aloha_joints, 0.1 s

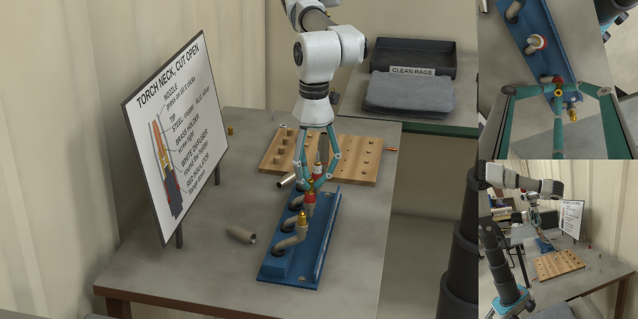R joints 71 37 -93 128 68 -87 -6, 424 -50 170, 1 2 -100, -13 99 2, 10, tips 0 -11 199, 9 7 199, -10 6 199. Torso joints 503. Base. Camera 831 1052 869, -20 -86 -48, -97 24 -2
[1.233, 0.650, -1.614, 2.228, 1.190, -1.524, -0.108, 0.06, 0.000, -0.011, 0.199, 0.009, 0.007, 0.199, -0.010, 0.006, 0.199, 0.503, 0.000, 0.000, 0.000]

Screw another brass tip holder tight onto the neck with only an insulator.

[1.159, 0.633, -1.549, 2.230, 1.143, -1.600, 0.604, 0.00, 0.000, -0.001, 0.196, -0.006, -0.001, 0.193, 0.005, -0.002, 0.193, 0.504, 0.000, 0.000, 0.000]
